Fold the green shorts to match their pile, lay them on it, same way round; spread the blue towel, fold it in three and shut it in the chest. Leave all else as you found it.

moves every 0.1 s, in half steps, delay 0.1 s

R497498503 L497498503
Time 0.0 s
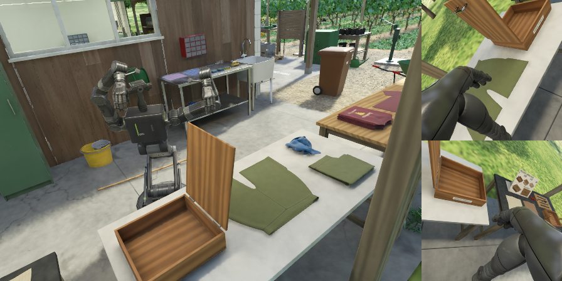C528 R369614590500600500510500400096t515488623i521606624m504606625r487607622l472604602e308611643 L482641622500600500490500600096t515512623i521394624m504394625r487393622l472396602e491654690

B501502502
B505507506
B511515512
B516524519
L506502495 B521532525
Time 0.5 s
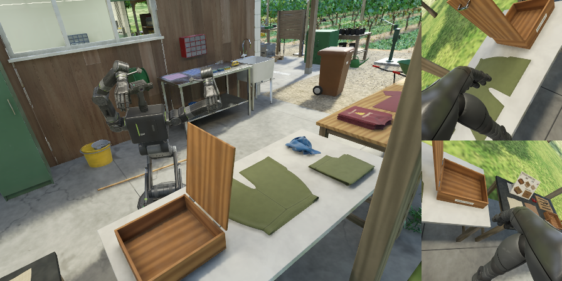C528 R377614588500600500513500401096t515488623i521606624m504606625r487607622l472604602e316611638 L489640623500600500487500599096t515512623i521394624m504394625r487393622l472396602e497654691

B525539531
B529544536
B532550540
B535555544
B536558546
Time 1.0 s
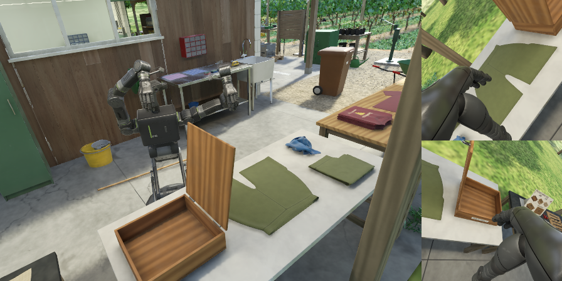C528 R418614579500600500525500403096t515488623i521606624m504606625r487607622l472604602e350611622 L524640628500600500475500597096t515512623i521394624m504394625r487393622l472396602e522654697

B538561549
B539561549
B540563550
B539562549
B538561548
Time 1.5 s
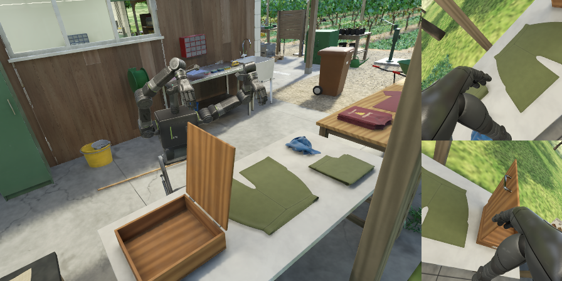C528 R474614576500600500542500409096t515488623i521606624m504606625r487607622l472604602e399611606 L570641644500600500458500591096t515512623i521394624m504394625r487393622l472396602e555654711

B536556545
B534553543
B530547538
B527543534
B523535529
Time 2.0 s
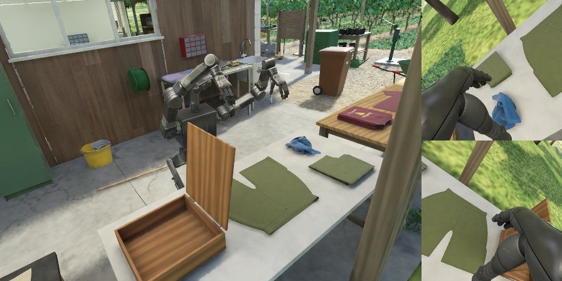C528 R520614582500600500555500416096t515488623i521606624m504606625r487607622l472604602e440611600 L605641662500600500445500584096t515512623i521394624m504394625r487393622l472396602e581654727

B519528523
B514521517
B508513510
hold
hold
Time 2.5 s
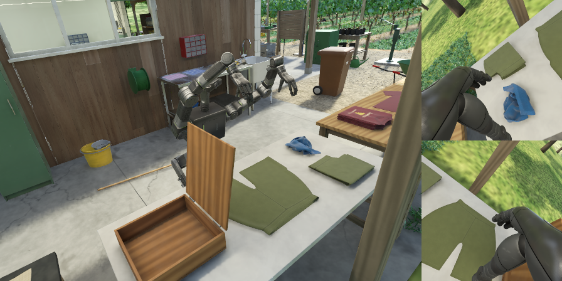C528 R537614586499600500559500420096t515488623i521606624m504606625r487607622l472604602e456611599 L617641671500600500441500580096t515512623i521394624m504394625r487393622l472396602e589654734

hold
hold
hold
hold
hold
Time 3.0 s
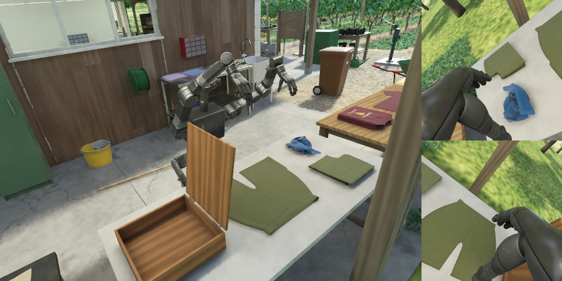C528 R536614586500600500559500420096t515488623i521606624m504606625r487607622l472604602e456611600 L617641671500600500441500581096t515512623i521394624m504394625r487393622l472396602e589654734

hold
hold
hold
hold
hold
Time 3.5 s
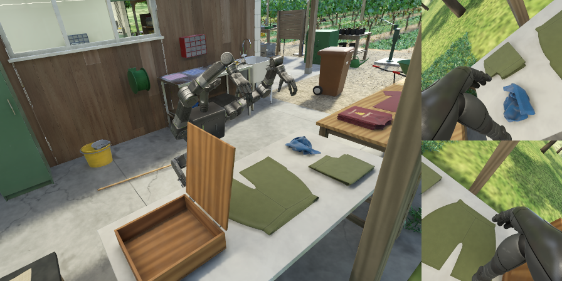C528 R536614586500600500559500419096t515488623i521606624m504606625r487607622l472604602e456611600 L616641671500600500441500581096t515512623i521394624m504394625r487393622l472396602e589654734

hold
R503502503503498497500
R511508509509498492500
R523516517515496487500e498506489
R532522525523496483500e497506484
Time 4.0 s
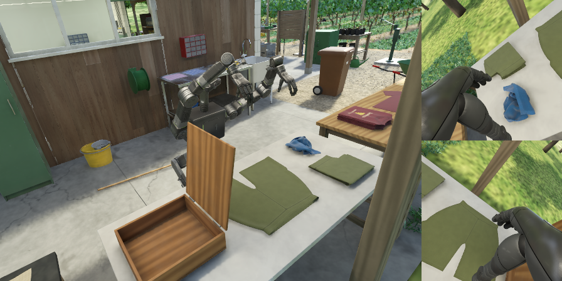C528 R538616587504600505561502420096t515488623i521606624m504606625r487607622l472604602e456612598 L616641671500600500441500581096t515512623i521394624m504394625r487393622l472396602e589654734

R541528536531494478500e496508480
R547530549542494475500e496514474
R549532561553496473500e494518468
R548530572565498471500e493520464
R545524583577502473500e490524458
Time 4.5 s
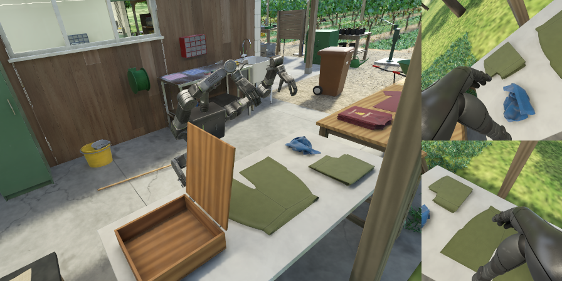C528 R551623601522590539565517426096t515488623i521606624m504606625r487607622l472604602e455615592 L616641671500600500441500581096t515512623i521394624m504394625r487393622l472396602e589654734

R539516588590506476500e489528454
R531502592604512480500e488530452
R523490588616516488500e484534451
R515480576626522497500e483538449
R510470557636526508500e483540449
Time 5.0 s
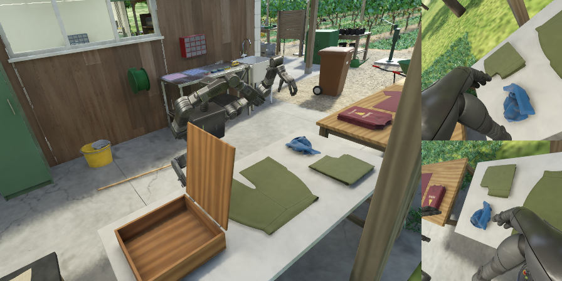C528 R559621623538529588563561452096t515488623i521606624m504606625r487607622l472604602e451622581 L616641671500600500441500581096t515512623i521394624m504394625r487393622l472396602e589654734

R506468532643530519500e480544449
R505470503649532530500e478546450
R506484476654534542500e477550451
R508506451656536553500e475552453
R507536431658536562500e475554456
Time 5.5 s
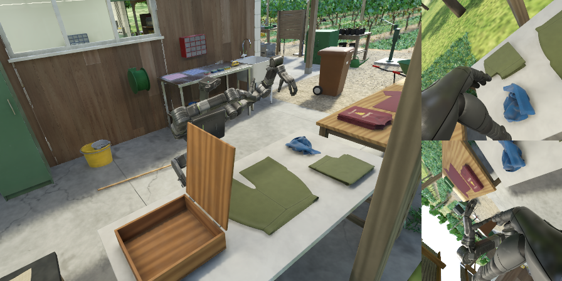C528 R563614622566447553539585535096t515488623i521606624m504606625r487607622l472604602e446633570 L616641671500600500441500581096t515512623i521394624m504394625r487393622l472396602e589654734

R505566420655538567500e473552460
R498602415652540573500
R488632421644540576500
R472658434639542579500
R456676451629544579500
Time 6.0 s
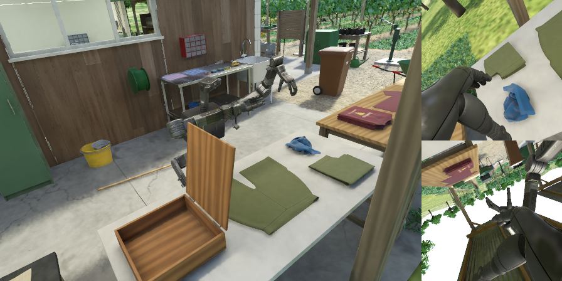C528 R563640600595485471531516594096t515488623i521606624m504606625r487607622l472604602e438646561 L616641671500600500441500581096t515512623i521394624m504394625r487393622l472396602e589654734

R437684470620546579500
R420684487609548578500
R406676501598548577500
R395660513584546576500
R389642524571544571500
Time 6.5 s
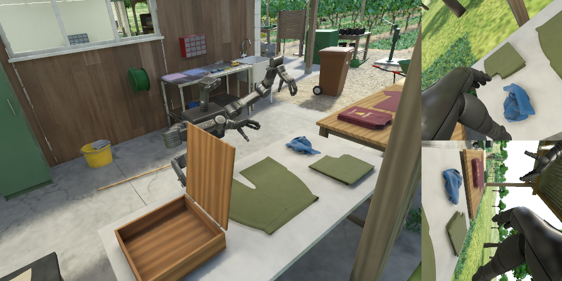C528 R544686597562570463570473566096t515488623i521606624m504606625r487607622l472604602e431656556 L616641671500600500441500581096t515512623i521394624m504394625r487393622l472396602e589654734

R389624530559540565500e477526491
R394602533548536559500e482526492
R403582531539530551500e485522495
R416562528529526543500e488518495
R432546522521520534500
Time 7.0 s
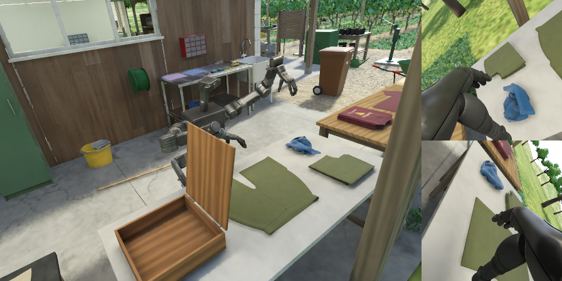C528 R516712605512598487594493533096t515488623i521606624m504606625r487607622l472604602e426662554 L616641671500600500441500581096t515512623i521394624m504394625r487393622l472396602e589654734

R451528516515514524500
R469516510507508515500
R487506503
hold
hold
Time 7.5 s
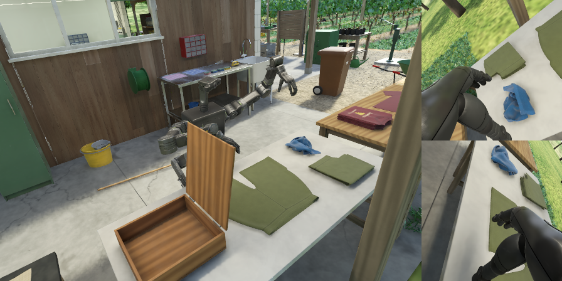C528 R511715607502600491596500528096t515488623i521606624m504606625r487607622l472604602e425663554 L616641671500600500441500581096t515512623i521394624m504394625r487393622l472396602e589654734

hold
hold
hold
R497496500
R496496501
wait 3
L496510483500504500500t500497501i500503501m500503500r500503500l500502501
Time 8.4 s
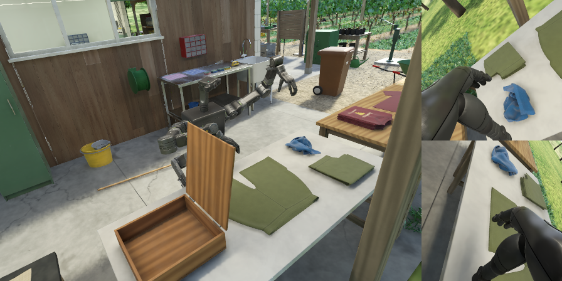C528 R511715607502600491596500528096t515488623i521606624m504606625r487607622l472604602e425663554 L616641671500600500441500581096t515512623i521394624m504394625r487393622l472396602e589654734

L494522466502506499500t500492501i500508501m500509500r500509500l500506503e509514489
L494532453500508497500t500488501i500511501m500512500r500512500l500508504
L494536447500510497500t500488500i500512500m500512500r500512500
L493538443500512497500t500489500i500511500m500512500r500512500l501505502
R497498500 L492542438500512497500t500488500i500511500m500512500r500512500l501507503
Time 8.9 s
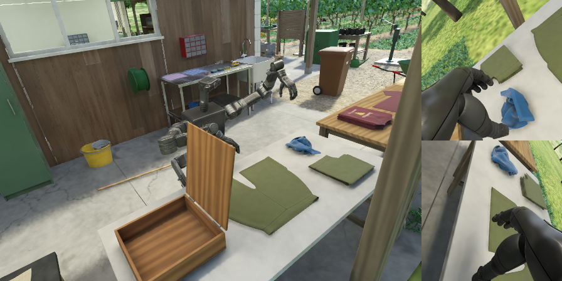C528 R511715607502600491596500528096t515488623i521606624m504606625r487607622l472604602e425663554 L616648660501600501446500584072t515497624i521410626m504410625r488409622l472405607e591657732

L492544436500512497500t500497500i500501500m500503500r500506500l500509503
L491548431500512497500t500490500i500503500m500501500r500504500l500510502
L491550428500514497500t500499500m500502500r500502500l500503500
L490552424500514497500t500496500i500504500m500505500r500504500l500504500
L492556423500516497500t500498500i500504500m500505500l500503500
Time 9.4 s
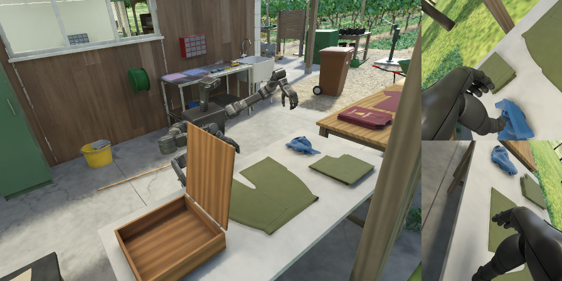C528 R511715607502600491596500528096t515488623i521606624m504606625r487607622l472604602e425663554 L615660644504600501456501590056t515488625i521417626m504417625r488418622l472415609e593658727

L492556420500516497500t500495500m500501500
L492556420500516497500t501484498i500508499m500504499
L491556418500516497500t500498500i500502500m500501500e509494461
L491558416499516496500t500504500m500501500
L491558416499516496500
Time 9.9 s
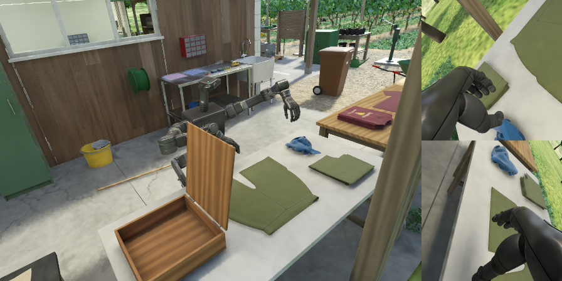C528 R511715607502600491596500528096t515488623i521606624m504606625r487607622l472604602e425663554 L613675623506600501469501595047t515483624i521422626m504421625r488420622l472418609e596657718

L491560416499516496500i500499500
L491560416500516497500
L491560416500516497500
L491558416500516497500
L491556418499516496500e504504434
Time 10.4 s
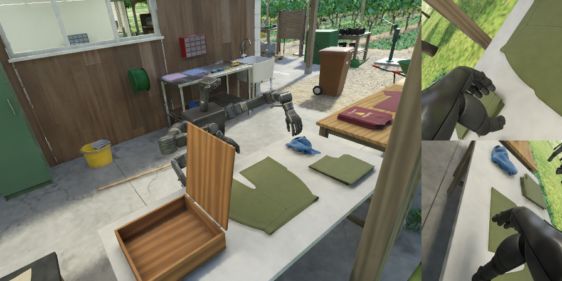C528 R511715607502600491596500528096t515488623i521606624m504606625r487607622l472604602e425663554 L612688605508600501481500598049t515485624i521421626m504421625r488420622l472418609e598658704

L491556418499514496500
L490554421499514496500
L490556424500514497500
L492552426500514497500
L493550430500514497500
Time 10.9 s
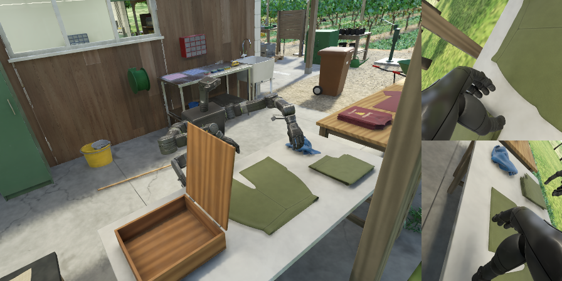C528 R511715607502600491596500528096t515488623i521606624m504606625r487607622l472604602e425663554 L610702586511599501492500600049t515485624i521421626m504421625r488420622l472418609e598661687

L494546434499514496500
L493544437499512496500
L493540440500512497500
L494538444500510497500e483518441
L494534450500510497500
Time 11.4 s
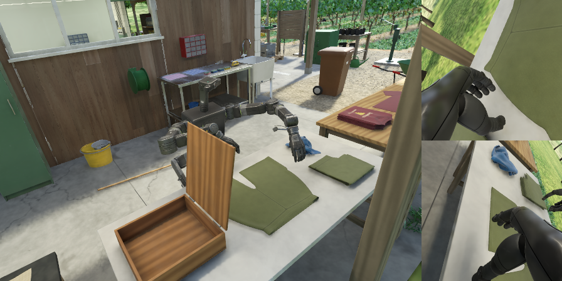C528 R511715607502600491596500528096t515488623i521606624m504606625r487607622l472604602e425663554 L609713571513599500503500600049t515485624i521421626m504421625r488420622l472418609e595667672

L495530457499508498500
R498496501 L495516473499506498500
hold
hold
hold
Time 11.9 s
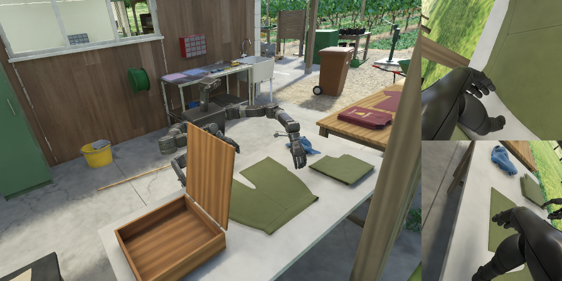C528 R511714607502600491596500528096t515488623i521606624m504606625r487607622l472604602e425663554 L609717565514599499507500600049t515485624i521421626m504421625r488420622l472418609e593669666

hold
hold
hold
L498496501
L497494503
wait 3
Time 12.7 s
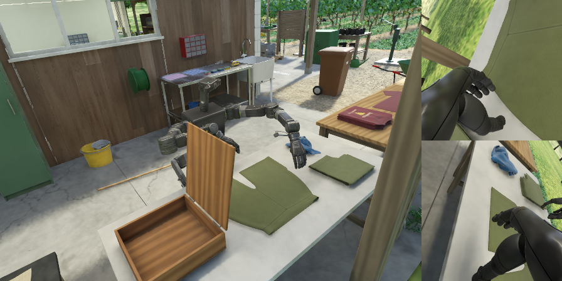C528 R511715607502600491596500528096t515488623i521606624m504606625r487607622l472604602e425663554 L609717565514599499507500600049t515485624i521421626m504421625r488420622l472418609e593669666

B501499499
B506495491
B517486475
B529476457
B538467443
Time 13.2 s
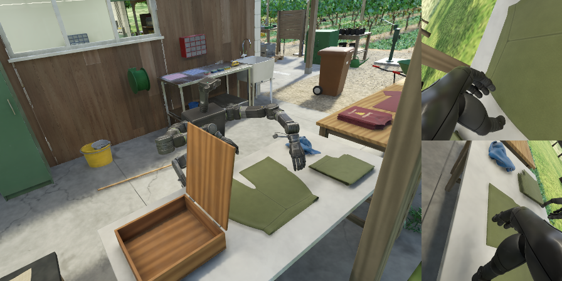C528 R506714598502600490598501522096t515488623i521606624m504606625r487607622l472604602e417663549 L601716550514599497513501599050t515485624i521421626m504421625r488420622l472418609e591669650

B543462434
B545459431
L500494506 B544461433
B539466441
B530474454
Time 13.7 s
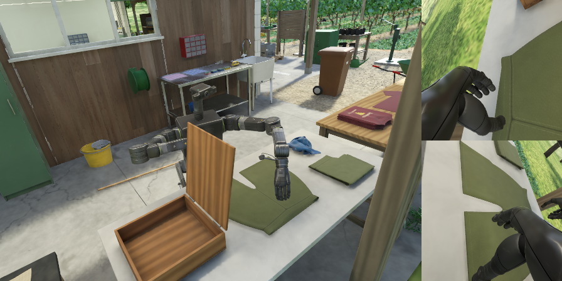C528 R481715560500600491600500499096t515488623i521606624m504606625r487607622l472604602e384663535 L562717491513599495536500593050t515485624i521421626m504421625r488420622l472418609e577669593

B518484472
hold
hold
hold
hold
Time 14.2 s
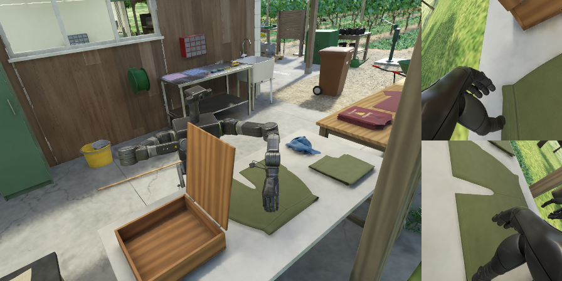C528 R476714555499600491600500494096t515488623i521606624m504606625r487607622l472604602e377662533 L554716483513599494540500592050t515485624i521421625m504421625r488420622l472418609e573669583

hold
hold
hold
hold
hold
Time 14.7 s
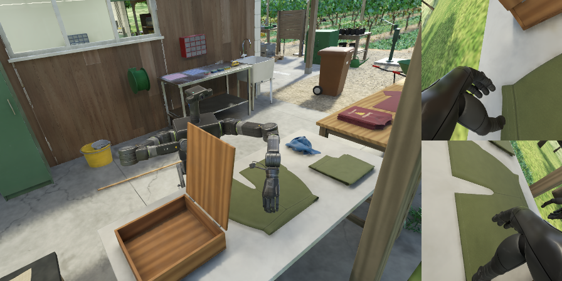C528 R475715554499600491600500494096t515488623i521606624m504606625r487607622l472604602e377663533 L553717481513599494540500592050t515485624i521421626m504421625r488420622l472418609e572669582

hold
hold
R495504494t500501500i500499500m500499500r500499500l500499500 L497502497
R491508489t500506501i500494501m500493500r500493500l500495503 L498508494
R487514482502498499500t500511501i500489501m500488500r500488500l500492504 L497514490
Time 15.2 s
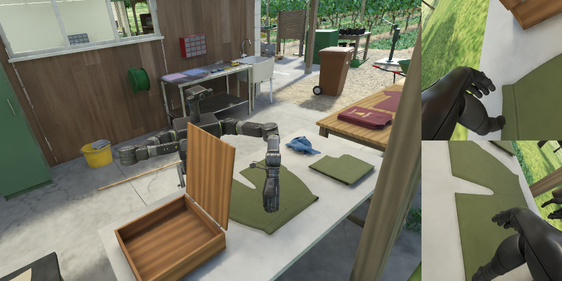C528 R474715553499600491600500494096t515490624i521603625m504604625r488604622l472603603e376664534 L553717481513599494540500592050t515485624i521421626m504421625r488420622l472418609e572670581

R487516479t500515501i500486501m500488500r500488500 L497516490
R486518478t500513500i500488500m500488500r500488500l501493503 L495518488
R486520478501498502500t500512500i500489500m500488500r500488500l501493503 L495520488501500502500
R486522478t500506500i500490500m500488500r500488500l500489503 L497522487
R488526476503498500500t500506500i500495500m500495500r500495500 L498524489
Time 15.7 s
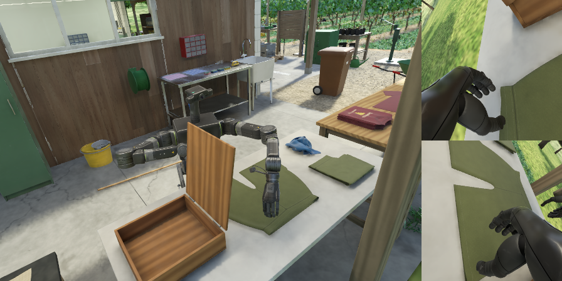C528 R471720547499600492600500496059t515509624i521583626m504584625r488584622l473589609e371668535 L552722477512599495540500592050t515485624i521421626m504421625r488420622l472418609e569673578

R487528479t500504500i500496500m500496500r500496500l500495500 L497524490
R487528479502498499500t500504500l500497499 L497524490498500501500
R489528481t500505500i500496500 L498524491
R490530482500498500500t500501500i500499500m500499500 L498526491
R491530484503498500500 L499526493
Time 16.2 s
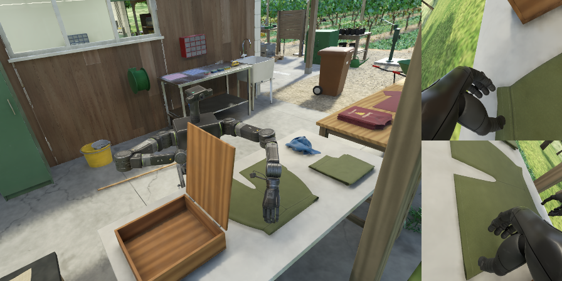C528 R469727542500600494600500497049t515515624i521578626m504580625r488580622l472582609e367673536 L552729475511599495540500592050t515485624i521421626m504421625r488420622l472418609e567677576

R493530485i500501500 L499528496501502502500
R494530490503498500500 L500524497
R495530491 L499522496
R496530493500498500500e500510500 L500522497
R498528494500498500500 L499520498500500503500
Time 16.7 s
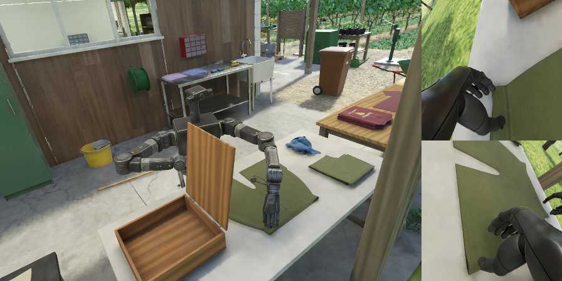C528 R467735539500600496600500498050t515514624i521579626m504580625r488580622l472582609e366678537 L552735473511599495541500591050t515485624i521421626m504421625r488420622l472418609e565681574

R497524497 L500518500
R497520497502498499500 L500516500
R499512498 L500510500
hold
hold
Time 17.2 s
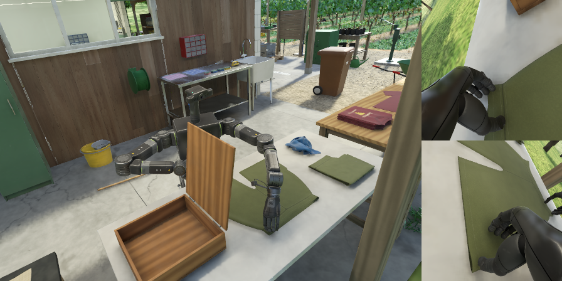C528 R467739538500600497600500500050t515514624i521579626m504580625r488580622l472582609e366679537 L552739472509599495541500591050t515485624i521421625m504421625r488420622l472418609e564683573

R500498503
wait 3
R500500503 L500500503
R500504503 L500502503
R498506501 L500504503
R500506500 L500504503
R500506500 L500504503
